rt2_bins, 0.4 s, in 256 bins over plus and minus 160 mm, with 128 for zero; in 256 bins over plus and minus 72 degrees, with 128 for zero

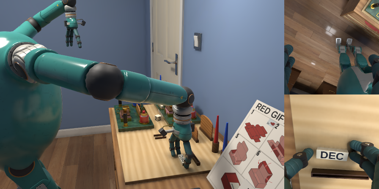R 372 -561 28, 1 1 -100, 35 94 1, 63, tips 0 -41 145, 12 39 146, -12 39 146. L 358 254 383, 0 -1 -100, 0 -100 1, 126, tips 0 75 145, 12 -74 147, -12 -74 147. Base. Camera -181 -1047 507, 59 75 -31, 78 -62 -3

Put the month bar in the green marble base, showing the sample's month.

0 128 128 128 128 128 128 169 128 132 128 128 122 128 128 123 128 128 128 128 128 128 128 0 128 128 128 128 128 128 128 128 128 128 128 128
